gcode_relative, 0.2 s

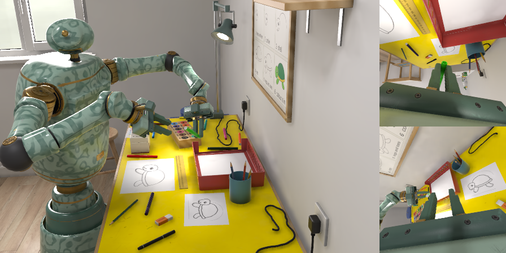R 524 -181 314, 55 64 -54, 26 -75 -61, 27. L 548 92 186, 17 -71 -68, 97 0 24, 11. Base. Camera 970 -1340 769, -28 89 -35, 96 29 -4

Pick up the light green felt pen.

T2 G91 G1 X8.4 Y-55.3 Z13.8 A-3.6 B-1.8 C-0.5 S0.0
